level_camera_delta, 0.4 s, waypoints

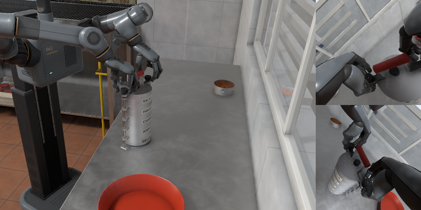R -109 496 1038, 0 100 0, 100 0 6, 31, tips 17 23 123, 26 70 124, 6 71 124, -13 40 63. L -25 497 1161, 0 100 0, -95 0 30, 30, tips 17 -23 123, 26 -70 124, 6 -71 125, -13 -41 61. Base. Camera 764, 2 47 88, 100 -3 0

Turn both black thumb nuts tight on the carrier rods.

R500500501500486500501t500500500i500500500m500500500r500500504 L501499500500453499502t500500500i500499501m500500500r500500504 B500500500
